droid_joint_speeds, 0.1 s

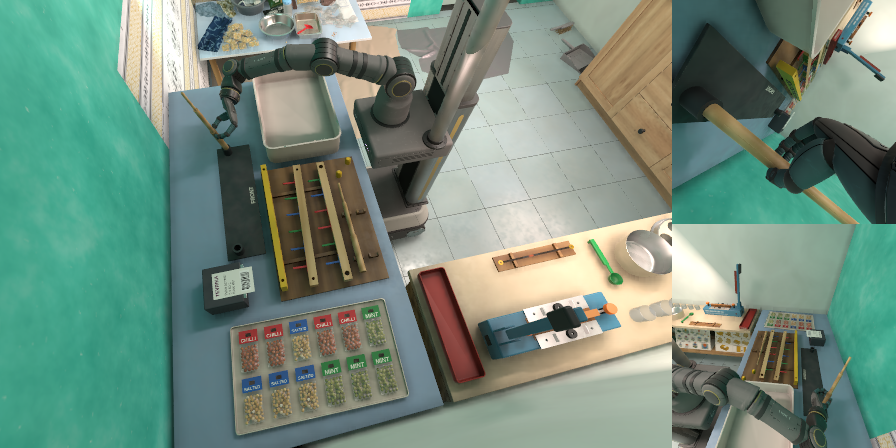R joints 7 64 -17 50 -91 -81 -13, 690 33 139, 83 44 -34, -50 86 -11, 15, tips 13 24 104, 18 52 105, 4 52 105. Torso joints 466. Base. Camera 504 849 1001, -13 -42 -90, -97 23 3

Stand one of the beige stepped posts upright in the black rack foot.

[0.19, 0.15, 0.17, -0.01, 0.23, -0.17, -0.26, 1.00, 0.000, 0.000, 0.000, 0.000, 0.000, 0.000, 0.000, 0.000, 0.000, 0.000, 0.000, 0.000, 0.00]
